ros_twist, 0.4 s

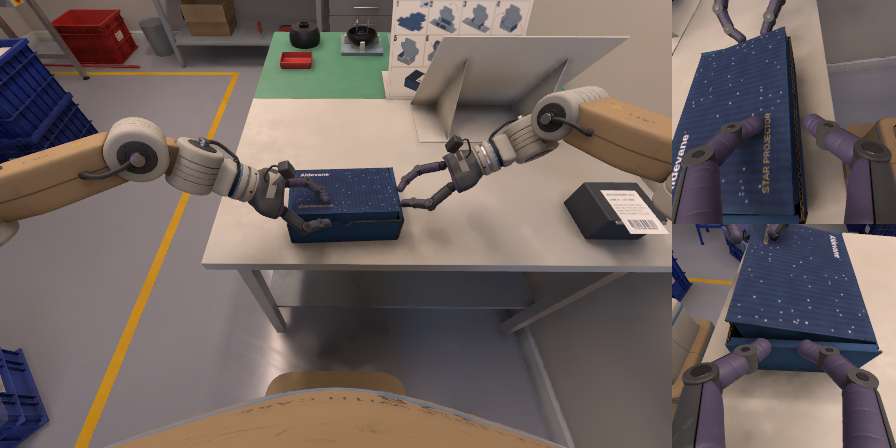R 493 -147 889, -4 82 -57, 100 6 0, 24, tips 0 -20 146, 0 20 147. L 437 25 906, 12 -79 -60, -99 -4 -15, 36, tips 0 26 146, 0 -27 147. Base. Head 0 54. Camera 96 0 1341, 58 0 -82, 0 -100 0

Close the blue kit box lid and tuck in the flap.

right_twist: {linear: {x: -0.078, y: -0.084, z: 0.119}, angular: {x: 0.00, y: 0.00, z: -0.03}}
right_gripper: {position: 0.025}
right_thumb: {thumb_x: 0.000, thumb_y: 0.001, thumb_z: 0.003}
right_index: {index_x: 0.000, index_y: 0.000, index_z: 0.000}
left_twist: {linear: {x: -0.008, y: -0.001, z: -0.029}, angular: {x: -0.02, y: 0.61, z: 0.00}}
left_gripper: {position: 0.038}
left_thumb: {thumb_x: 0.000, thumb_y: 0.005, thumb_z: 0.000}
left_index: {index_x: 0.000, index_y: -0.001, index_z: 0.000}
cmd_vel: {linear: {x: 0.000, y: 0.000}, angular: {z: 0.000}}
head: {pan: 0.00, tilt: 0.00}
